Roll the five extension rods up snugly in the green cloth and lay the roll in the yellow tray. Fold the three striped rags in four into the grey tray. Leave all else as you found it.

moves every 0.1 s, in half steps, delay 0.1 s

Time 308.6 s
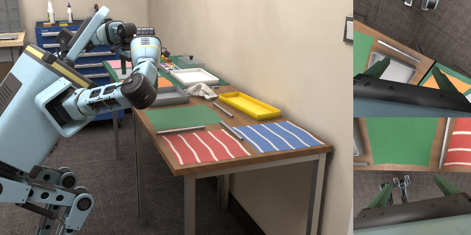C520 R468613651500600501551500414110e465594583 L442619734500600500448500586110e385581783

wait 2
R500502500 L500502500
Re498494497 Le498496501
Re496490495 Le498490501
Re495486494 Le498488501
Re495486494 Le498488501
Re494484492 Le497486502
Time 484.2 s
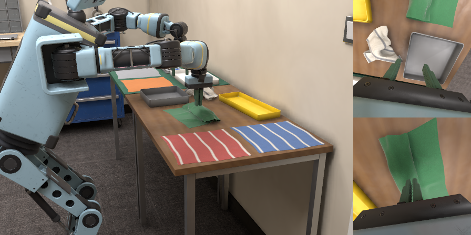C520 R521637676499600501404500471000e489568606 L501619740501600499404500471057e427553762

R490508513497500500500 L485492532503500500500
R495504507 L492496516
L497498505501500502500
L500500500
hold
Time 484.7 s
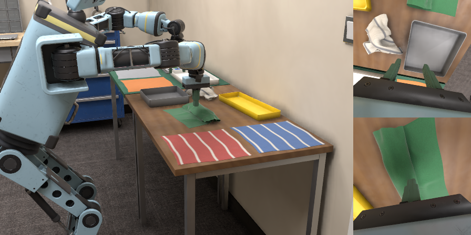C520 R519638677500600500404500471000e488569608 L499617745500600500404500471057e425553764

hold
R497500500 L499500498 B501500500
R494500499 L496500498 B503500500
R493500498 L490500497 B504500500
R489502496 L488500497 B506500500
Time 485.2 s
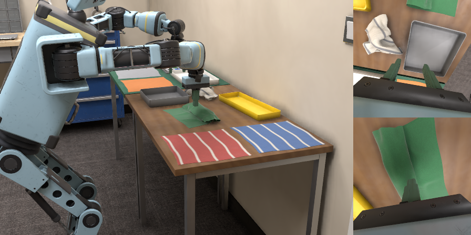C520 R519638677500600500404500471000e490568608 L499617744500600500404500471057e425553765

R483500495 L485500497 B508500500
R482500494 L482500496 B510500500
R479500493 L478502494 B511500500
R477500493 L477502493e485492510 B512500499
R474500493 L474500493e480488510 B514500499
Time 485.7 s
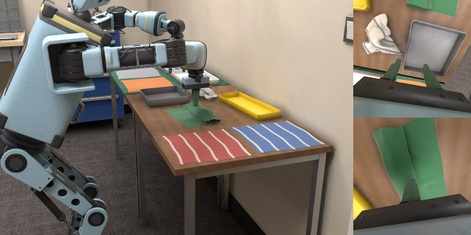C520 R519638677500600500404500471000e496567605 L499618744500600500404500471057e427552769

R471500492 L470498491 B515500500
R471500492 L470500491 B515501500
R468500492e503486490 L468502492 B516501500
R465500492 L468500492 B516500499
R467500490 L468500492 B517500499
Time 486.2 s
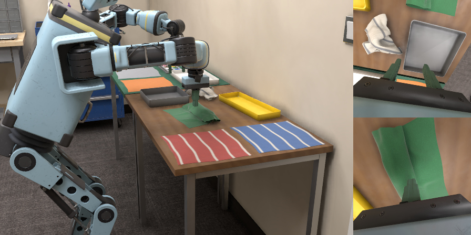C520 R518638678500600500404500471000e505564604 L499617745500600500404500471057e429550775

R469502489 L469502489 B516500499
R470500491 L468500492 B516500500
R468500492 L468500492 B516500500
R471498492 L469498493 B515500500
R474500493 L473500491 B514500500
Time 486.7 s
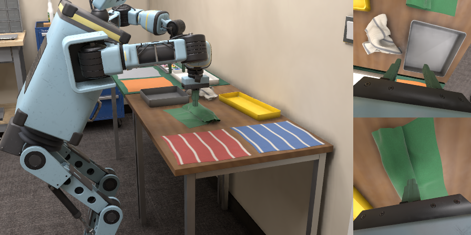C520 R519638677500600500404500471000e513563603 L499618744500600500404500472057e432550780

R474500493 L474500493 B513500500
R477500493 L477500493 B512500499
R481500495 L479500496 B510500499
R483500495 L483500495 B509500500
R483500495 L486500495 B507500500
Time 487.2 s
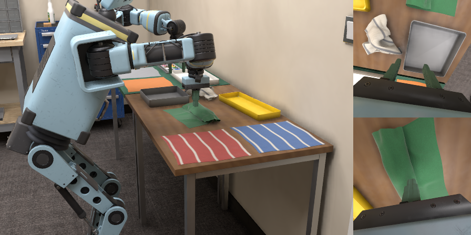C520 R519638677500600500404500471000e519562603 L499618744500600500404500472057e434551784

R489500496 L489500496 B505501500
R493500498 L492500499 B503501500
hold
hold
hold
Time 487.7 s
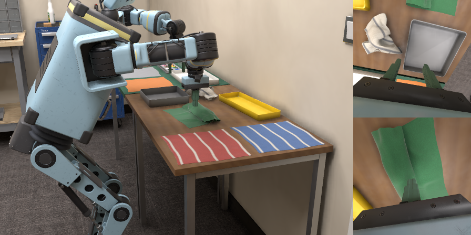C520 R518638677500600500404500471000e521562603 L499618745500600500404500472057e434551785

R503500500500500500512
R506500501500498500535
R510500500500496500500
R514500499500496500540
R519500498500496500532
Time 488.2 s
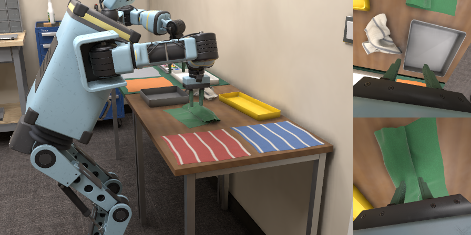C520 R520638677500600500405500469048e521562603 L499618744500600500404500472057e434551785

R522502498500496500536
R523510497500496500500
R522518496500496500508
R516530498
R506540501
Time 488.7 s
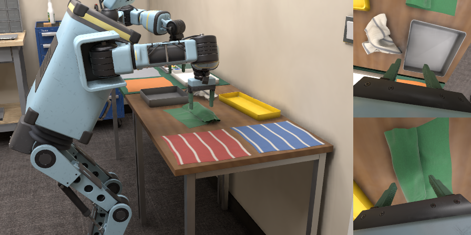C520 R526642677500600500406500466085e521565603 L499618744500600500404500472057e434551785

R500536500
R500524500
R500512500
hold
hold
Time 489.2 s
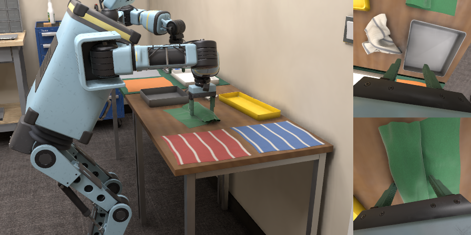C520 R526648677500600500406500466085e521569604 L499618744500600500404500472057e434551785

R501500502500500500494
R504500502
R505502503499500498494
R505500503
R504500502500500500494
R504500502
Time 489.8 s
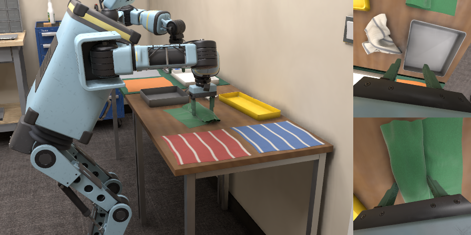C520 R527648677500600500406500466068e521569605 L499618744500600500404500472057e434551785

R506500501500500500493
R504500502
R505500503500500500493
R507500502
R507502502500500500494
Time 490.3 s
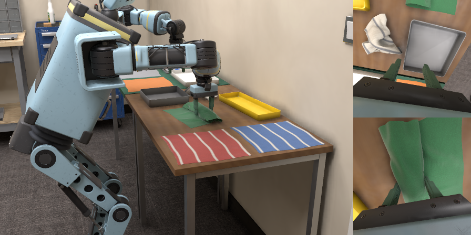C520 R528648678500600500406500466054e521569605 L499618744500600500404500472057e434551785

R507500502
R504500502500500500496
R506500501500500500493
R506502501
R507502502
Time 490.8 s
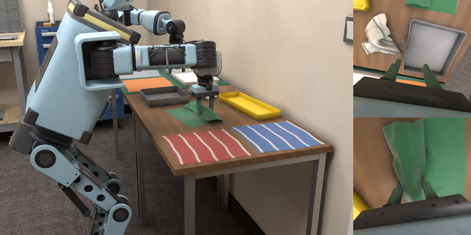C520 R530648678500600500406500466046e521569606 L499618744500600500404500472057e434551785

R504502502500500500493
R504502502500500500504
R507502502
hold
hold
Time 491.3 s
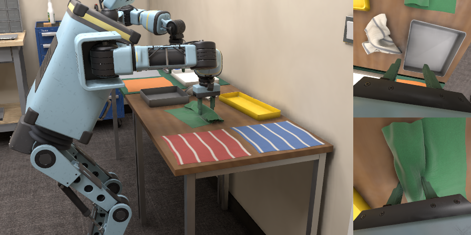C520 R531648679500600500406500466046e520570606 L499618744500600500404500472057e434551785

hold
R503502500
hold
hold
hold
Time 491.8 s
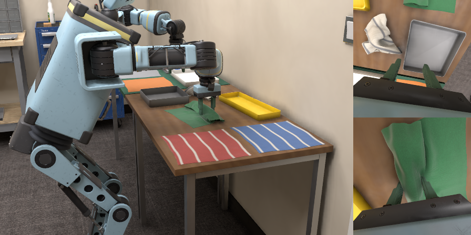C520 R531648679500600500406500466046e520570606 L499618744500600500404500472057e434551785

hold
hold
hold
hold
R500500500502500496500
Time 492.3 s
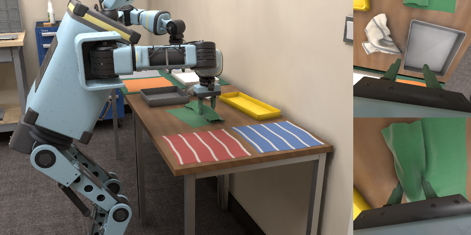C520 R531648679500600500406500466046e520570606 L499618744500600500404500472057e434551785

R500500500504500492500
R501498502505500486500
R500496500505500483500
R500494500508500481500
R500494500508500478500
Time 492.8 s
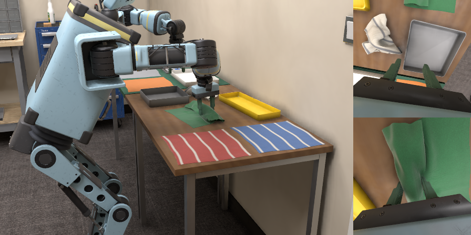C520 R531648679511599504406511466046e521567604 L499618744500600500404500472057e434551785

R500494500508500478500e501478494
R497494500508500478500
R497494500507500479504
R499496498505500483504
R500496500505500486504
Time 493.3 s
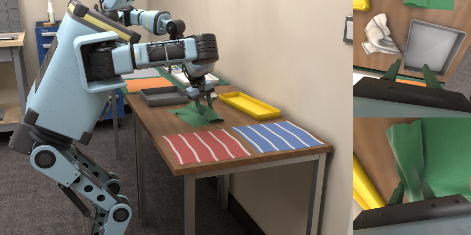C520 R531646679530595511411532468036e521563603 L499618744500600500404500472057e434551785

R500498500504500489504
R500498500502500493504
R500498500502500499506
hold
hold
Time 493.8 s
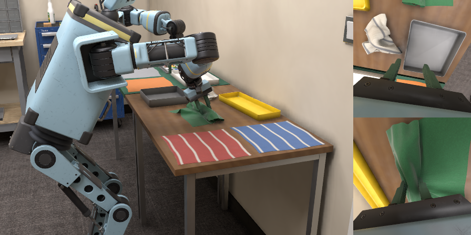C520 R531645679535593513413538469030e521562602 L499618744500600500404500472057e434551785

hold
hold
R500500500499500498509
hold
R500500500500500500500
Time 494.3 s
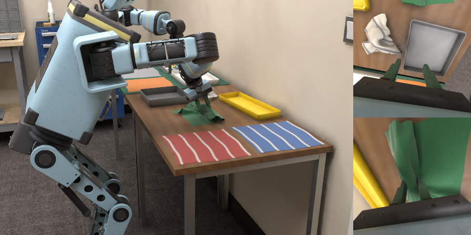C520 R531645679536593513413538469028e521562602 L499618744500600500404500472057e434551785

hold
R500500500498500501511
R500500500498500504500
R499498498496500508510
R500494497496500511500
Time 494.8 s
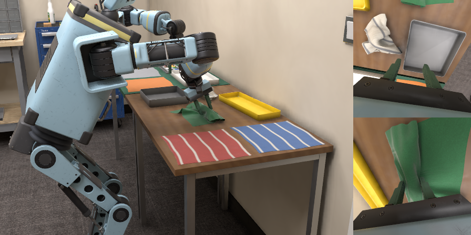C520 R531645679534593512412536468046e521562602 L499618744500600500404500472057e434551785

R500486497494500515509
R502478499494500515500
R502472499495500517508
R503470495495500519500
R505468491496500518506
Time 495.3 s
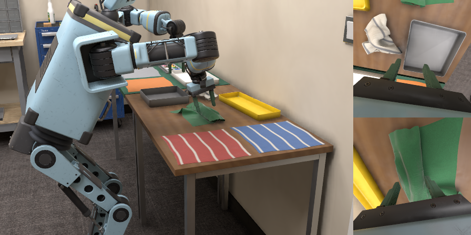C520 R531640678520598507408521467067e521561601 L499618744500600500404500472057e434551785

R507468487498500520500
R512470483498500517504
R512476480501500514500
R513482477503500510503
R515486470503500508500e501492469
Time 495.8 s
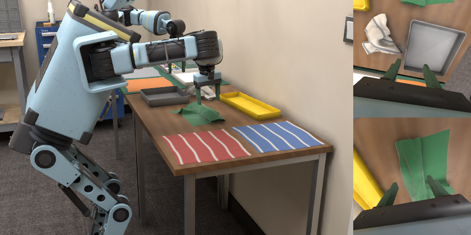C520 R534632674505600506406507466080e522560595 L499618745500600500404500472057e434551785

R517488466504500505500
R517488464505500503500
R516490459507500505505
R518490455505500506500
R522492450504500505500
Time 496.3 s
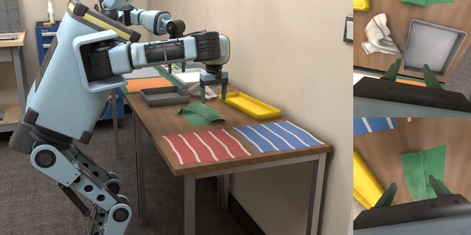C520 R538629664500599511406504466085e521559583 L499618744500600500404500472057e434551785

R522492447504500505500
R521494446505500506504
R519496447504500505500
R516498452502500503500
R512500463502500503500
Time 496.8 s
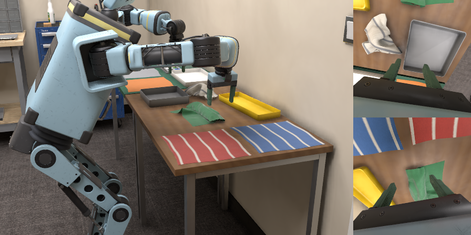C520 R544627650496599515406501466089e520560570 L499618744500600500404500472057e434551785

R508500478
R505500491
hold
hold
L501502492502506499497
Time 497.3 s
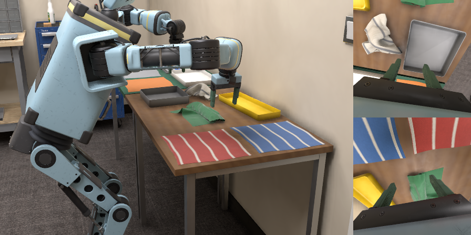C520 R545627646494599515406500466089e519561567 L499618745500600500404500472057e434551785

L504502482502514499500
L506504472500520497500
L507506464502526496497
L508510455503532495500
L510510451505536496500
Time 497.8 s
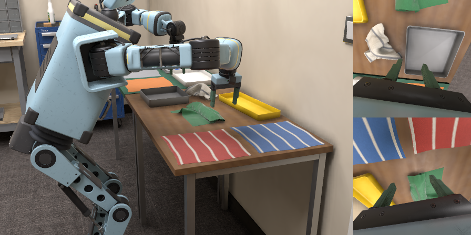C520 R545627646495599515406500466089e519561567 L500619738503600502401503489051e439551783

L512512450503536498500
L512512450502536496496
L509512450503536495500e532498480
L508512448503538495497e533494477
L509514447503538495500e533496477
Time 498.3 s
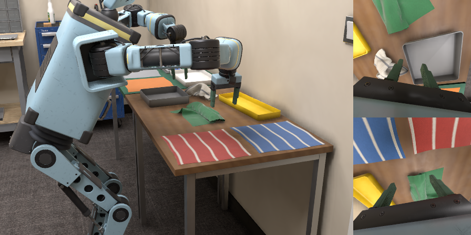C520 R545627646495599515406500466089e519561567 L503622724507600504403506523044e449550777

L510514449503536495500e536500472
Re499494498 L512512447505536496500
L509514447508536497495
L510512444508536494500
L508514443506536495497
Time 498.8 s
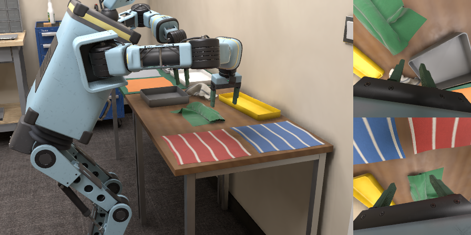C520 R545627646495599515406500466089e519560567 L506626710513599505416508554039e459550769

L510514441506536495500
L510516444509536495497
L508518445509536495500
L509520447506534495497
L510524449506534495500e531502455
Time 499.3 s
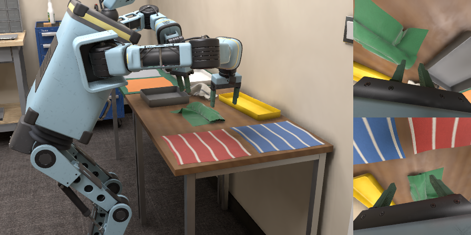C520 R545627646495599515406500466089e519560567 L508630695519598507440506580030e469552757

L509528453509536495500e529504457
L507530457508534497500
L506534465506528498500
L504534476506522498500
L502528483504516499497
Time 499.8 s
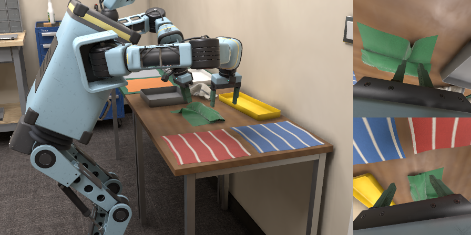C520 R545628646495599515406500466089e519560567 L511638684524597507466501594030e476555747

L503516490502508499500
hold
L500500500500500500500
L498500501
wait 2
L504506499
